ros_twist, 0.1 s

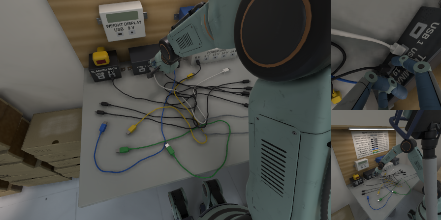R 597 59 883, 57 1 -82, 82 2 57, 38, tips 0 28 102, 24 7 145, -27 6 143. Base. Head -15 56. Camera 54 192 1371, 54 -14 -83, -26 -97 0

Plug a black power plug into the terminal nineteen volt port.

twist: {linear: {x: 0.000, y: 0.000, z: 0.000}, angular: {x: 0.00, y: 0.00, z: 0.00}}
gripper: {position: 0.034}
thumb: {thumb_x: 0.000, thumb_y: 0.000, thumb_z: 0.000}
index: {index_x: -0.027, index_y: -0.011, index_z: -0.003}
middle: {middle_x: 0.061, middle_y: -0.017, middle_z: -0.003}
cmd_vel: {linear: {x: 0.000, y: 0.000}, angular: {z: 0.00}}
head: {pan: 0.00, tilt: 0.00}
